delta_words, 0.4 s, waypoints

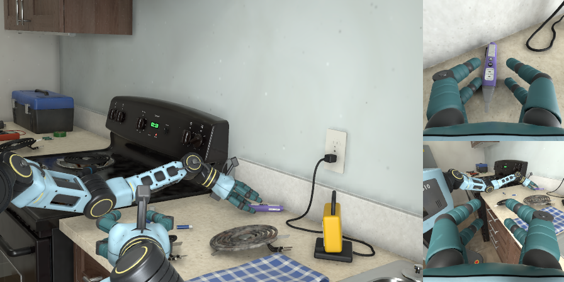R -110 296 791, -22 7 97, 98 4 22, 37, tips 19 -27 131, 19 26 131, -19 26 131, -19 -26 131. L 143 483 1546, 87 48 7, 8 0 -100, 38, tips 19 27 131, 19 -27 131, -19 -27 131, -19 27 131. Camera 514, 1 19 98, 100 -4 0

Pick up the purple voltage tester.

R away 1 tipaway 0 open 1t500500500i500500500m500500500r500500500 L left 1 up 1 away 2 tipaway 0 close 21t500493499i500509498m500509498r500491498
